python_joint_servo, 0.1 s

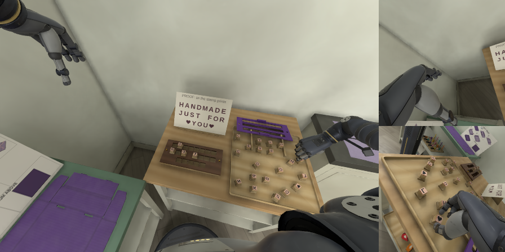R joints 35 76 -65 49 131 -85 -134, 330 -603 40, 0 0 -100, -4 100 0, 12, tips 15 28 124, 16 66 125, 7 44 74, -10 40 66, -21 39 60. L joints 99 46 -62 106 73 -101 53, 537 202 474, 0 0 -100, -100 0 0, 96, tips 15 12 123, 21 -106 124, 4 -106 125, -13 -107 122, -28 -104 102. Torso joints 819. Base. Camera 125 -16 666, 63 -13 -77, -21 -98 0
right.servo_j([0.607, 1.327, -1.131, 0.847, 2.279, -1.482, -2.347])
right.gripper.move(0.012)
right.move_thumb(0.015, 0.028, 0.124)
right.move_index(0.016, 0.066, 0.125)
right.move_middle(0.007, 0.044, 0.074)
right.move_ring(-0.010, 0.040, 0.066)
right.move_little(-0.021, 0.039, 0.060)
left.servo_j([1.731, 0.805, -1.090, 1.844, 1.280, -1.766, 0.930])
left.gripper.move(0.096)
left.move_thumb(0.015, 0.012, 0.123)
left.move_index(0.021, -0.106, 0.124)
left.move_middle(0.004, -0.106, 0.125)
left.move_ring(-0.013, -0.107, 0.122)
left.move_little(-0.028, -0.104, 0.102)
torso.move(0.819)
base.move(0.000, 0.000, 0.000)

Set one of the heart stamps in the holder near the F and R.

right.servo_j([0.600, 1.307, -1.131, 0.822, 2.276, -1.478, -2.361])
right.gripper.move(0.007)
right.move_thumb(0.015, 0.031, 0.124)
right.move_index(0.016, 0.063, 0.125)
right.move_middle(0.006, 0.044, 0.074)
right.move_little(-0.020, 0.039, 0.060)
